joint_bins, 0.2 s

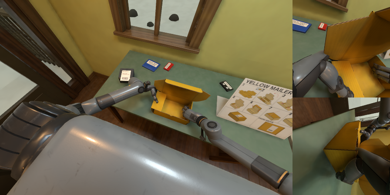R joints 14 65 -67 102 -52 -8 44, 463 -170 27, 68 -10 -72, 11 99 -4, 16, tips 17 31 123, 25 64 125, 6 64 125, -14 64 121. L joints 9 39 -36 104 61 -44 48, 489 64 66, -28 -75 -59, -94 10 32, 96, tips 18 12 121, 29 -106 123, 6 -108 124, -18 -105 121. Torso joints 738. Base. Head 21 60. Camera 108 25 696, 47 18 -87, 36 -93 0

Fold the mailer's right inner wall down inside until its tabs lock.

130 129 124 130 134 124 123 41 128 128 128 128 128 128 128 128 128 128 128 128 127 129 129 129 129 129 127 236 127 128 128 128 128 128 128 128 128 128 127 128 128 128 128 128 128 128
